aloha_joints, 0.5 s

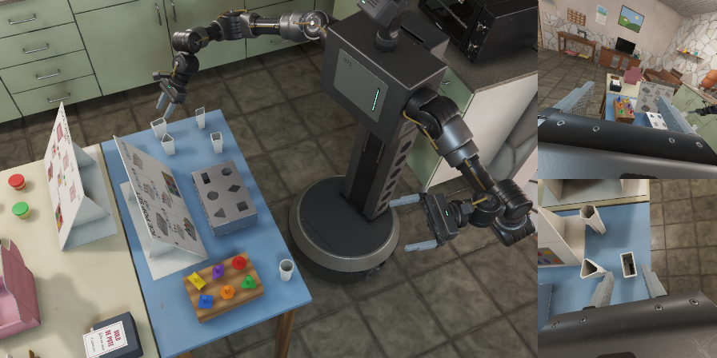R joints 42 62 -30 93 -69 -30 -80, 599 -522 133, 58 -3 -81, -6 -100 -1, 48. L joints -2 62 60 129 -64 9 -78, 447 460 463, 89 -46 -7, -45 -89 12, 110. Torso joints 746. Camera 1089 716 1501, -37 -44 -82, -79 62 2
[-0.042, 1.085, 1.043, 2.256, -1.120, 0.149, -1.355, 1.00, 0.733, 1.088, -0.520, 1.616, -1.205, -0.526, -1.404, 0.44, 0.746]

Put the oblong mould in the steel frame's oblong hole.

[-0.042, 1.085, 1.043, 2.256, -1.120, 0.149, -1.355, 1.00, 0.722, 1.078, -0.531, 1.605, -1.187, -0.542, -1.419, 0.44, 0.746]
